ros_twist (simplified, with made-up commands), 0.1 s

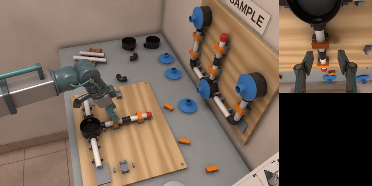R 764 144 934, 32 0 -95, 0 100 0, 52. Base. Camera 682 -455 1662, 20 66 -72, 96 -28 1

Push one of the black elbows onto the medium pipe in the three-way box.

twist: {linear: {x: 0.110, y: 0.239, z: 0.007}, angular: {x: -0.02, y: 0.25, z: -0.01}}
gripper: {position: 0.038}
cmd_vel: {linear: {x: 0.000, y: 0.000}, angular: {z: 0.00}}
